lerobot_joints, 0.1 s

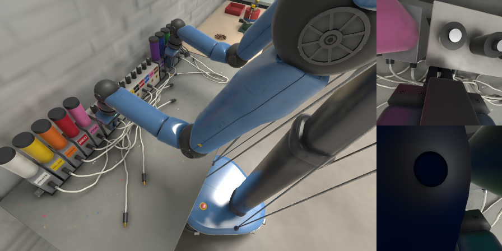R joints 8 20 78 3 -86 -10, 589 -283 910, 23 1 -97, 3 -100 0, 14. L joints -1 13 87 -1 -84 3, 568 211 908, 28 2 -96, 4 -100 -1, 14. Torso joints 775. Base. Camera 101 460 1507, 25 -55 -80, -88 -48 5
{"right_j1.pos": 8.4, "right_j2.pos": 19.8, "right_j3.pos": 78.4, "right_j4.pos": 2.5, "right_j5.pos": -85.9, "right_j6.pos": -10.3, "right_grip.pos": 15, "left_j1.pos": -1.2, "left_j2.pos": 13.5, "left_j3.pos": 86.6, "left_j4.pos": -1.5, "left_j5.pos": -84.5, "left_j6.pos": 3.4, "left_grip.pos": 15, "t1.pos": 775.0, "forward.pos": 0.0, "left.pos": 0.0, "turn_left.pos": 0.0}

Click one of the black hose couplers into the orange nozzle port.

{"right_j1.pos": 8.8, "right_j2.pos": 17.4, "right_j3.pos": 83.0, "right_j4.pos": 2.5, "right_j5.pos": -86.7, "right_j6.pos": -10.6, "right_grip.pos": 0, "left_j1.pos": -1.3, "left_j2.pos": 11.2, "left_j3.pos": 91.1, "left_j4.pos": -1.1, "left_j5.pos": -85.2, "left_j6.pos": 3.0, "left_grip.pos": 0, "t1.pos": 775.0, "forward.pos": 3.0, "left.pos": 0.0, "turn_left.pos": 0.1}
